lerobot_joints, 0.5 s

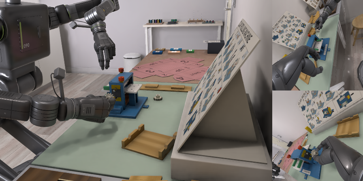R joints 50 67 -63 93 161 -30 -7, 522 -223 89, -4 98 -20, 99 1 -15, 4, tips 15 33 124, 16 61 125, 6 44 66, -10 40 59, -20 38 55. L joints 112 41 -104 128 69 -52 47, 402 35 133, 0 0 -100, -64 77 0, 29, tips 15 -25 124, 23 -69 126, 6 -69 125, -10 -40 66, -21 -39 59. Torso joints 205. Base. Camera 845 -948 402, -27 90 -34, 96 27 -5
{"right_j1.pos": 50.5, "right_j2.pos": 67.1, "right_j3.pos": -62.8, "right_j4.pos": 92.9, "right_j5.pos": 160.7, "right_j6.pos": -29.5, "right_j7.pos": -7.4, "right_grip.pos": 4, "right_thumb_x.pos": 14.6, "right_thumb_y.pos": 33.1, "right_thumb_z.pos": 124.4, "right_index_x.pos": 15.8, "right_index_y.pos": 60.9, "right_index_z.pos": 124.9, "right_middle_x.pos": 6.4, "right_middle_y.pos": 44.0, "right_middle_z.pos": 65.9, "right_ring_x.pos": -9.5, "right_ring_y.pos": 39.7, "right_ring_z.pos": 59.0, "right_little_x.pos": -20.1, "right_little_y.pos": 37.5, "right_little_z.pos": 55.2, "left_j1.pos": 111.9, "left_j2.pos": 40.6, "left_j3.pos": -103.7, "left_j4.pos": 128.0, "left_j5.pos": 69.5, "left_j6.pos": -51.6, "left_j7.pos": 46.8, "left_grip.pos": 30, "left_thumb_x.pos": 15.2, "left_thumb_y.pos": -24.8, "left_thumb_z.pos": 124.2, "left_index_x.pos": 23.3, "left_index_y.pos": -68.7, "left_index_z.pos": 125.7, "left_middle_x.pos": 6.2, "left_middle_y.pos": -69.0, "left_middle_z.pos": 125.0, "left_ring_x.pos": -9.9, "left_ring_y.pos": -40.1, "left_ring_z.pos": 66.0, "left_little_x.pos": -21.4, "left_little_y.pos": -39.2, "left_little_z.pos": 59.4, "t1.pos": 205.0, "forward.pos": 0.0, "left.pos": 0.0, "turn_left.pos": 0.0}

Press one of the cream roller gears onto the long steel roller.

{"right_j1.pos": 32.5, "right_j2.pos": 61.1, "right_j3.pos": -46.4, "right_j4.pos": 91.9, "right_j5.pos": 162.2, "right_j6.pos": -27.6, "right_j7.pos": -4.3, "right_grip.pos": 0, "right_thumb_x.pos": 16.6, "right_thumb_y.pos": 49.2, "right_thumb_z.pos": 118.9, "right_index_x.pos": 17.4, "right_index_y.pos": 47.4, "right_index_z.pos": 120.4, "right_middle_x.pos": 6.3, "right_middle_y.pos": 43.9, "right_middle_z.pos": 65.7, "right_ring_x.pos": -9.7, "right_ring_y.pos": 39.9, "right_ring_z.pos": 58.9, "right_little_x.pos": -19.6, "right_little_y.pos": 38.0, "right_little_z.pos": 55.0, "left_j1.pos": 111.9, "left_j2.pos": 40.6, "left_j3.pos": -103.8, "left_j4.pos": 128.0, "left_j5.pos": 69.4, "left_j6.pos": -51.6, "left_j7.pos": 46.7, "left_grip.pos": 30, "left_thumb_x.pos": 15.0, "left_thumb_y.pos": -24.9, "left_thumb_z.pos": 124.2, "left_index_x.pos": 23.2, "left_index_y.pos": -68.6, "left_index_z.pos": 125.8, "left_middle_x.pos": 6.1, "left_middle_y.pos": -69.1, "left_middle_z.pos": 125.7, "left_ring_x.pos": -9.9, "left_ring_y.pos": -40.2, "left_ring_z.pos": 65.5, "left_little_x.pos": -20.9, "left_little_y.pos": -39.2, "left_little_z.pos": 58.9, "t1.pos": 205.1, "forward.pos": -0.1, "left.pos": 0.2, "turn_left.pos": 0.0}
